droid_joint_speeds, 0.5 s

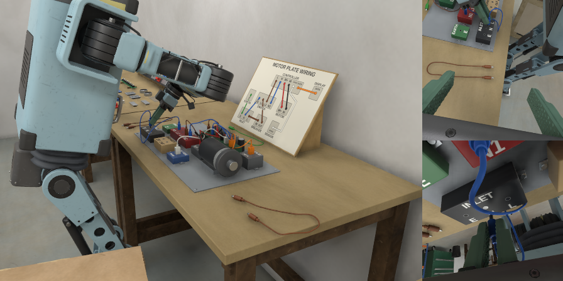R joints 83 6 -93 92 -75 79 97, 255 78 73, -60 16 -78, -26 -96 1, 11. L joints -26 55 61 130 123 -102 115, 212 380 250, 0 -70 -71, -100 -1 1, 99. Torso joints 482. Base. Camera -190 -1262 518, 43 83 -35, 89 -46 0

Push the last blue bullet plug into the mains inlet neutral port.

[-0.01, -0.03, 0.00, -0.09, 0.00, 0.01, -0.06, 1.00, 0.00, 0.00, 0.00, 0.00, 0.00, 0.00, 0.00, 0.10, 0.000, 0.000, 0.000, 0.000]
